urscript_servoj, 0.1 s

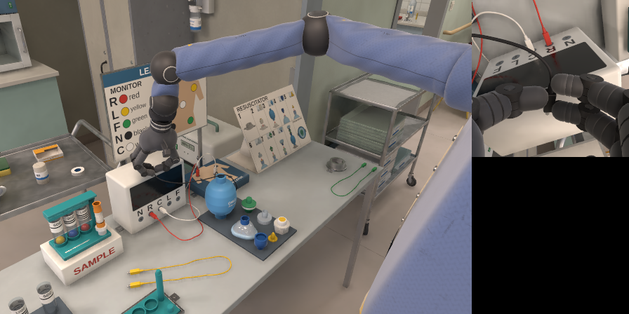R joints 93 12 -101 80 -71 -10 88, 914 75 228, 28 5 -96, 32 94 14, 3, tips 0 -14 159, 15 10 161, -15 13 162. Torso joints 808. Base. Camera 31 584 862, 61 -61 -50, -69 -72 2
servoj([1.6145, 0.2160, -1.7675, 1.4047, -1.2416, -0.1829, 1.5301])
rq_move(251)
set_thumb([0.000, -0.014, 0.159])
set_index([0.015, 0.010, 0.161])
set_middle([-0.015, 0.013, 0.162])
set_torso([0.808])
set_base([0.000, 0.000, 0.0000])

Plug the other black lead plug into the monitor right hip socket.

servoj([1.5890, 0.1768, -1.8147, 1.4329, -1.2306, -0.1926, 1.4978])
rq_move(255)
set_thumb([0.000, 0.004, 0.147])
set_index([0.015, -0.005, 0.152])
set_middle([-0.015, -0.004, 0.151])
set_torso([0.807])
set_base([0.000, 0.000, 0.0007])
